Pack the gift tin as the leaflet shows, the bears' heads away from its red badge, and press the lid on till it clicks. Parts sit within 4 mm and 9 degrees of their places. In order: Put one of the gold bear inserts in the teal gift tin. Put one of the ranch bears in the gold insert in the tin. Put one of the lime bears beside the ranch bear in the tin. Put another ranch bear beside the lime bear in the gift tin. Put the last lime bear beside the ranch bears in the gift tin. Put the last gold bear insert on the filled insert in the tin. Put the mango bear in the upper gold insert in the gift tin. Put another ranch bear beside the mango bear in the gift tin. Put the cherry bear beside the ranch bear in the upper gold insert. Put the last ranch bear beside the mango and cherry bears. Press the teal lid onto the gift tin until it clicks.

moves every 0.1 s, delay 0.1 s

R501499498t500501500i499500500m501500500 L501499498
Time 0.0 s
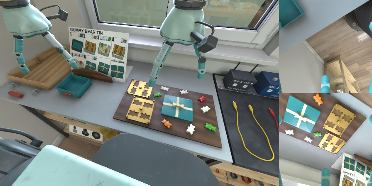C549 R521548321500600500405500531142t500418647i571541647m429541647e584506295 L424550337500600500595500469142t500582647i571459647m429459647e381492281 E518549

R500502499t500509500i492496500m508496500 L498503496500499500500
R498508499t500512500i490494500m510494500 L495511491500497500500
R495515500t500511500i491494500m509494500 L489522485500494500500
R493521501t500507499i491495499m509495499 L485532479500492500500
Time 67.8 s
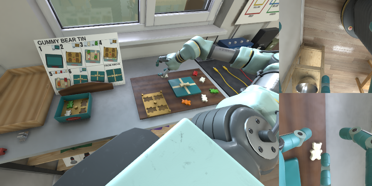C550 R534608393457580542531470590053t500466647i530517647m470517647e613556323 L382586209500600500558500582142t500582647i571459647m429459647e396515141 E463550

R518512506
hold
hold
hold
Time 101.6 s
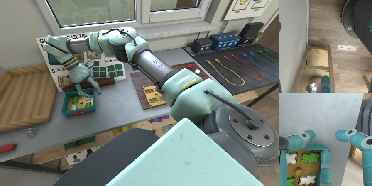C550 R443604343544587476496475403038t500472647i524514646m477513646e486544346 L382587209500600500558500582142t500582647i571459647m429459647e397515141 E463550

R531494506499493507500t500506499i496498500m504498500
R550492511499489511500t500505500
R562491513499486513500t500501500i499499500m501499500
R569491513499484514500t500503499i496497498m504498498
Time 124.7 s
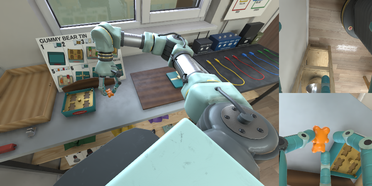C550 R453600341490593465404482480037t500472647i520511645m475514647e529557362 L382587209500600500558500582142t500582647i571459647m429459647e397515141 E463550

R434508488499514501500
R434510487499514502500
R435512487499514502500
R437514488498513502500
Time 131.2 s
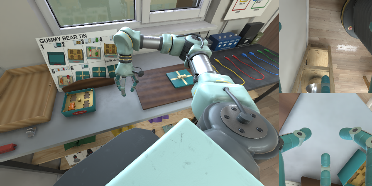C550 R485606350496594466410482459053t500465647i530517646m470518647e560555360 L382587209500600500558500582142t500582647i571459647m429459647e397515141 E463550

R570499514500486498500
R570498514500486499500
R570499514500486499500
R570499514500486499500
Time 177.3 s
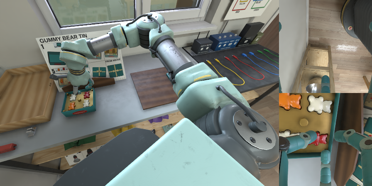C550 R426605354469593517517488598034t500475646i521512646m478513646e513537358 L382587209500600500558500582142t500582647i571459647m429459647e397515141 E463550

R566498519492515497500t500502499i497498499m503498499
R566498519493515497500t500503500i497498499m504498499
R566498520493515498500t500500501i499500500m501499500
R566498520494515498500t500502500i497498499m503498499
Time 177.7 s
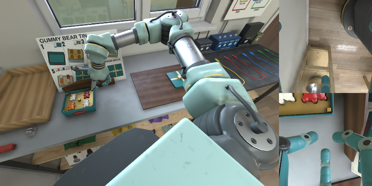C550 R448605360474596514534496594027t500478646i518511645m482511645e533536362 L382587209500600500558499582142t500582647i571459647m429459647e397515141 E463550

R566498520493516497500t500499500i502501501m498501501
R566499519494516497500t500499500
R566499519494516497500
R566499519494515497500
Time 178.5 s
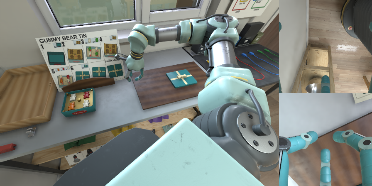C550 R493605374484598508566504575030t500477646i520511646m480511646e571539356 L382587209500600500558500582142t500582647i571459647m429459647e396515141 E463550

R566500520495516496500
R566501519496516496500
R565502519496516496500
R565502519496516496500
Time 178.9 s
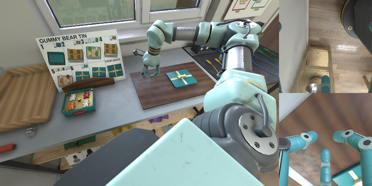C550 R512606380489599506577505563030t500477646i520511646m480511646e582541351 L382587209500600500558500582142t500582647i571459647m429459647e396515141 E463550

R565502519496516496500
R565503519497516496500
R565504519497516495500
R564504518497515495500
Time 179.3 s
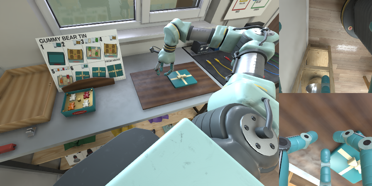C550 R537607388494600502589504545030t500477646i520511646m480511646e595544342 L382586209500600500558500582142t500582647i571459647m429459647e396515141 E463550

R561504518498515495500
R552503515498513496500
R541502512499510497500
R525500506499506498500
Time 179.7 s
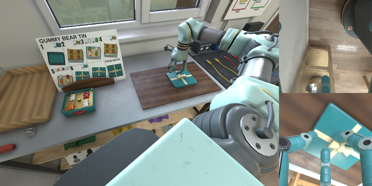C550 R555609393499600500595501531030t500477646i520511646m480511646e600546338 L382586209500600500558500582142t500582647i571459647m429459647e396515141 E463550

R512499502
hold
hold
hold
hold
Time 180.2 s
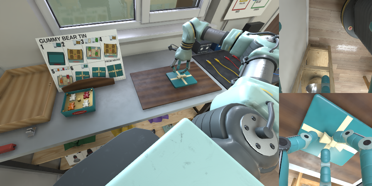C550 R559609394500600500596500528030t500477646i520511646m480511646e600547338 L382586209500600500558500582142t500582647i571459647m429459647e396515141 E463550

hold
R499499499
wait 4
R504501495
R507505492
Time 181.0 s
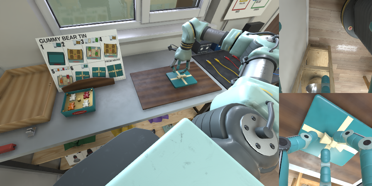C550 R558609394500600500596500528030t500477646i520511646m480511646e600547338 L382586209500600500558500582142t500582647i571459647m429459647e396515141 E463550

R510511489
R510515489
R507516492
R504515496
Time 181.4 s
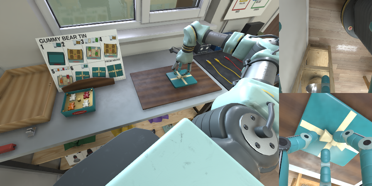C550 R561613391500600500596500528030t500477646i520511646m480511646e603549335 L382586209500600500558500582142t500582647i571459647m429459647e396515141 E463550

R502512498
R501509499
R500505499
R500503499t500503500i497498500m503498500
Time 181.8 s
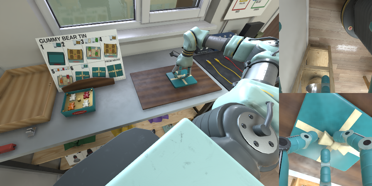C550 R562618391500600500596500528030t500477646i520511646m480511646e603549335 L382586209500600500558500582142t500582647i571459647m429459647e396515141 E463550

Rt500509500m504498500
R500500499t500504500i496498500m504498500
Rt500504500i496498500m504498500
R500499499t500503500i496498500m504498500
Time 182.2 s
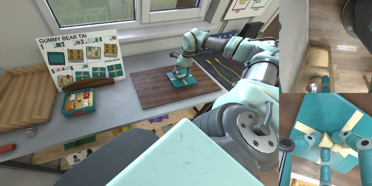C550 R562618391500600500596500528021t500483646i516510646m484509646e603549335 L382586209500600500558500582142t500582647i571459647m429459647e396515141 E463550

Ri496498500m504498500
Rt500505497i493496496m508496496
Rt500513493i482490489m518490489
Rt500519489i475486482m525486482
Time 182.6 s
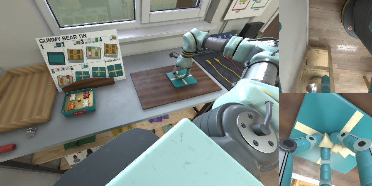C550 R562618391500600500596500528015t500485646i514508646m486508646e603549335 L382586209500600500558500582142t500582647i571459647m429459647e396515141 E463550

Rt500519489i475486482m525486482
Rt500519488i475486481m526485481
hold
Rt500519489
Ri475486482
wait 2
R500496499
R500494499
R500490499
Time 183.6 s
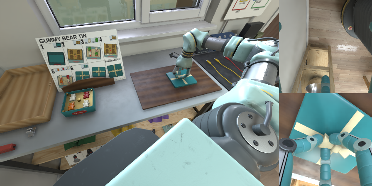C550 R562618391500600500596500528013t500487645i513507645m487507646e603549335 L382586209500600500558500582142t500582647i571459647m429459647e396515141 E463550

R501487499
R500483499
R500479498
R496472498
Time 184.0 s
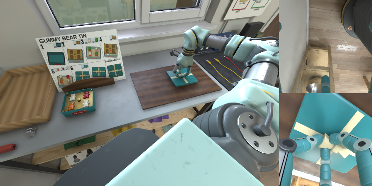C550 R562614391500600500596500528013t500487645i513507645m487507646e604549335 L382586209500600500558500582142t500582647i571459647m429459647e396515141 E463550

R491465496
R476461491
R460462486e486487513
R446470481e480483517
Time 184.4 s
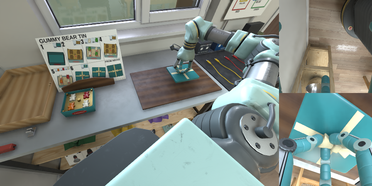C550 R557603389500600500596500528013t500487645i513508645m487507646e602547336 L382586209500600500558500582142t500582647i571459647m429459647e396515141 E463550

R439479479500501500500e476483521
R436488477e471483523
R434492476500501500500
R434494476
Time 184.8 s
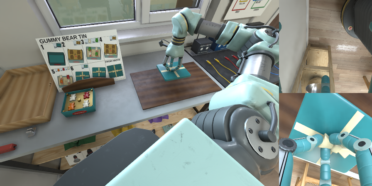C550 R539597384500600500596500528013t500487645i513507645m487507646e596542342 L382587209500600500558500582142t500582647i571459647m429459647e396515141 E463550

R434496476
R434497477500500500500
R434497477m527486481
R434497477
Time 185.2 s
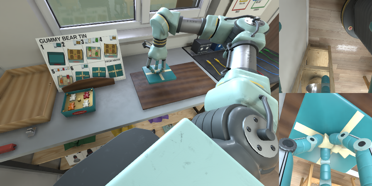C550 R514596375501600500596499527013t500487645i513507645m487507646e578537353 L382587209500600500558500582142t500582647i571459647m429459647e396515141 E463550

R434498476
R434499477
R434499477500501501500
R434499477
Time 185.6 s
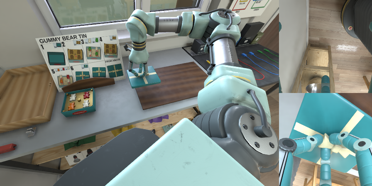C550 R491596367501600500596499527013t500487645i513507645m487508646e558535359 L382587209500600500558500582142t500582647i571459647m429459647e396515141 E463550

R434498477
R434500477500500500500
R435500477
R435502477
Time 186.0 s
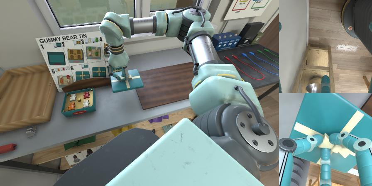C550 R469596360501600500596499526013t500487645i513507645m487508646e536534361 L382587209500600500558500582142t500582647i571459647m429459647e397515141 E463550

R435504477
R435506478
R436508478500501501500
R436510478
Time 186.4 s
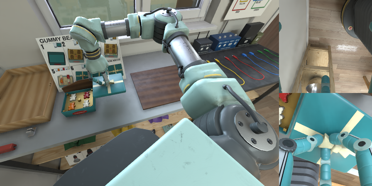C550 R446598352502600500596498527013t500487645i513507645m487508646e513535358 L382587209500600500558500582142t500582647i571459647m429459647e397515141 E463550

R437512478
R438513478
R441513479t500518490i474487482m527486480
R450512482
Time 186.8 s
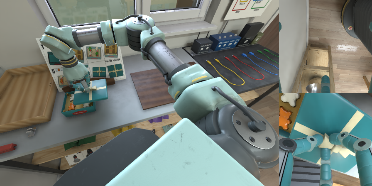C550 R424602345501600500597499526013t500487645i513507645m487508646e491539349 L382587209500600500558500582142t500582647i571459647m429459647e397515141 E463550

R461510486
R477505492
hold
R499499499500500500500
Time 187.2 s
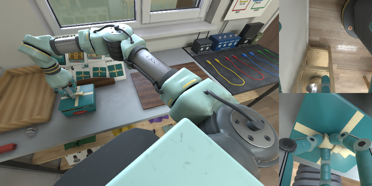C550 R412606341501600500597499526013t500487645i513508645m487508646e482541342 L383587209500600500558500582142t500582647i571459647m429459647e397515141 E463550

hold
hold
hold
R501500500
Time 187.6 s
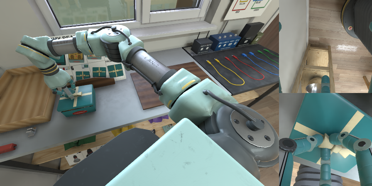C550 R411606340502600500597499526013t500487645i513508645m487508646e481541342 L382587209500600500558500582142t500582647i571459647m429459647e397515141 E463550

R501502500500500499500
R502504500
R502505500
R502505500500500499500
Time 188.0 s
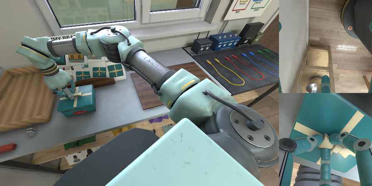C550 R411607341502600500597498526013t500487645i513508645m487508646e480542342 L382587209500600500558500582142t500582647i571459647m429459647e397515141 E463550

R502505500
R501504500
R501503500
hold
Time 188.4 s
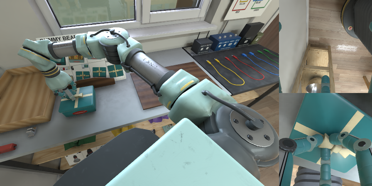C550 R411609341503600500597497526013t500487645i513508645m487508646e480543341 L382587209500600500558500582142t500582647i571459647m429459647e397515141 E463550

R502500499
hold
hold
hold
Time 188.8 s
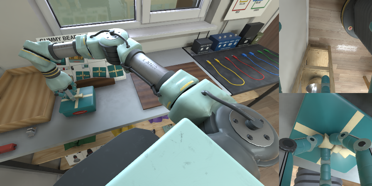C550 R411610341503600500597497526013t500487645i513508645m487508646e480543341 L382587209500600500558500582142t500582647i571459647m429459647e397515141 E463550

hold
hold
R503498500
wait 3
R502499500
